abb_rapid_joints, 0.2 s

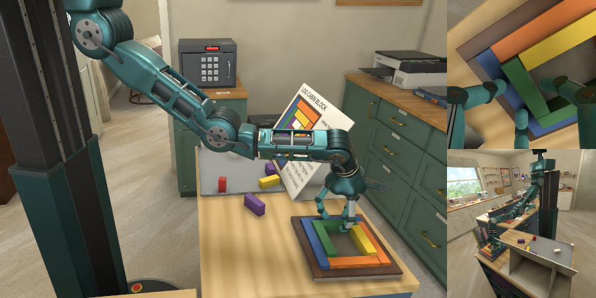R joints 1 46 48 28 -66 129, 664 34 47, 0 -3 -100, -72 -70 2, 48, tips 0 -31 152, 31 18 152, -26 15 152. Torso joints 735. Base. Camera 476 -660 589, -16 87 -46, 98 18 0
MoveAbsJ [1.0,46.0,47.8,28.3,-66.4,129.3], vmax, fine, tool0;
g_MoveTo 48.1;
Set_thumb [0.0,-31.4,152.0];
Set_index [31.1,18.0,152.4];
Set_middle [-25.7,14.9,152.0];
Set_torso [734.7];
Set_base [0.0,0.0,0.0];

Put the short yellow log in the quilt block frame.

MoveAbsJ [1.0,46.0,47.7,28.3,-66.3,129.2], vmax, fine, tool0;
g_MoveTo 50.3;
Set_thumb [0.0,-32.9,151.9];
Set_index [29.8,17.3,152.9];
Set_middle [-27.7,16.2,152.0];
